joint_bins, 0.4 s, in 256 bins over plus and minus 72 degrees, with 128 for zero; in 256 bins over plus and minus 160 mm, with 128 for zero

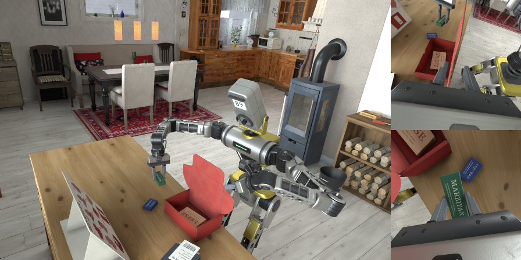R joints 86 58 -80 102 -86 88 -27, 455 -249 962, 6 17 -98, 95 -33 0, 40. L joints 70 71 -53 119 -48 69 -46, 356 145 1088, -3 -82 -57, -100 4 0, 36. Torso joints 386. Base. Camera 1201 771 1795, -64 -66 -40, -74 67 6

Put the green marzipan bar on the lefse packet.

130 100 126 126 127 128 130 86 128 128 128 128 128 128 128 84 128 128 128 128
